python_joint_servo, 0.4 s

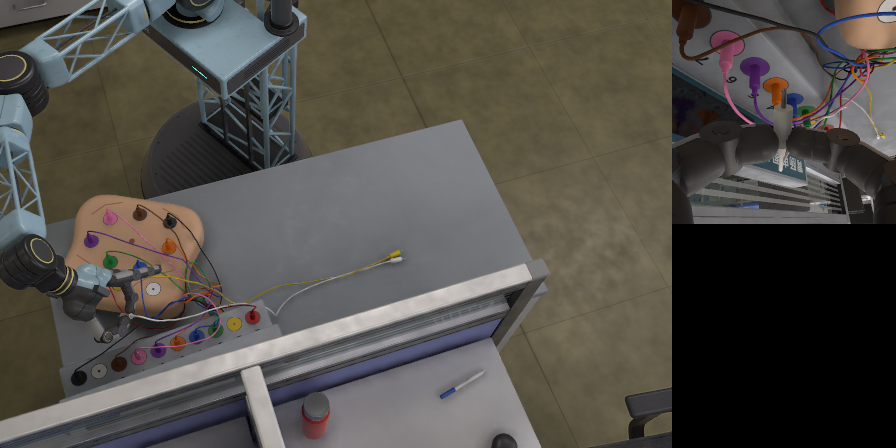R joints 5 89 96 67 -60 81 -147, 717 510 215, -35 45 -82, -86 -50 9, 4, tips 0 -16 157, 30 98 175, 0 12 160, -30 109 170. Torso joints 545. Base. Camera 952 1186 1811, -39 -28 -88, -67 74 6
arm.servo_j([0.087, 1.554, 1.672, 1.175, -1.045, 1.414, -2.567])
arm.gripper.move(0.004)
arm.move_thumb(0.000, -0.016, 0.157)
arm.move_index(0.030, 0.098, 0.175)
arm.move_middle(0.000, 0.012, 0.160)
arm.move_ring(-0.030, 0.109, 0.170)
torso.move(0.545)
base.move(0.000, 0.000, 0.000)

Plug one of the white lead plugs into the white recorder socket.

arm.servo_j([-0.011, 1.591, 1.702, 0.860, -0.969, 1.477, -2.774])
arm.gripper.move(0.000)
arm.move_thumb(0.000, -0.007, 0.152)
arm.move_middle(0.000, -0.004, 0.151)
